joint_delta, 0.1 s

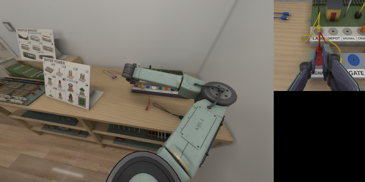R joints 45 101 -86 118 -122 78 80, 809 110 113, 71 -1 -71, -2 -100 0, 11. Torso joints 618. Base. Camera 238 13 533, 72 11 -68, 15 -99 0

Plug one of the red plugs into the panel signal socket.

R500497495501495499503489 B500500500
